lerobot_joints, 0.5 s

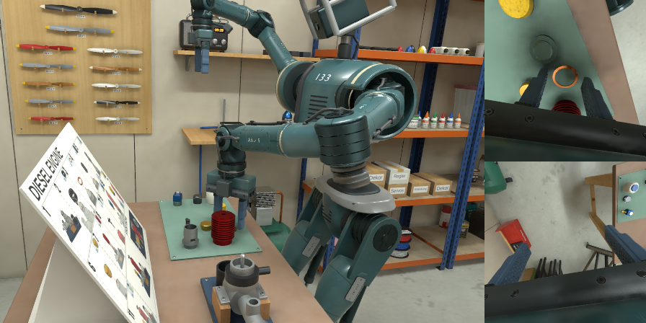R joints -18 135 41 99 135 -95 35, 387 -277 368, 0 0 -100, 0 100 0, 110. L joints 81 46 -97 115 79 -81 119, 394 165 21, -1 0 -100, -75 67 1, 50. Torso joints 430. Base. Camera 630 991 403, -29 -92 -26, -96 29 5
{"right_j1.pos": -18.1, "right_j2.pos": 135.4, "right_j3.pos": 40.9, "right_j4.pos": 99.3, "right_j5.pos": 134.7, "right_j6.pos": -95.1, "right_j7.pos": 35.2, "right_grip.pos": 100, "left_j1.pos": 81.0, "left_j2.pos": 45.5, "left_j3.pos": -97.0, "left_j4.pos": 114.6, "left_j5.pos": 79.0, "left_j6.pos": -80.8, "left_j7.pos": 118.7, "left_grip.pos": 46, "t1.pos": 429.6, "forward.pos": 0.0, "left.pos": 0.0, "turn_left.pos": 0.0}

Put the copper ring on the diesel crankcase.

{"right_j1.pos": -18.1, "right_j2.pos": 135.5, "right_j3.pos": 40.9, "right_j4.pos": 99.2, "right_j5.pos": 134.7, "right_j6.pos": -95.1, "right_j7.pos": 35.2, "right_grip.pos": 100, "left_j1.pos": 79.8, "left_j2.pos": 45.4, "left_j3.pos": -97.6, "left_j4.pos": 113.9, "left_j5.pos": 77.7, "left_j6.pos": -79.7, "left_j7.pos": 118.4, "left_grip.pos": 46, "t1.pos": 429.6, "forward.pos": -0.2, "left.pos": 0.3, "turn_left.pos": 0.0}
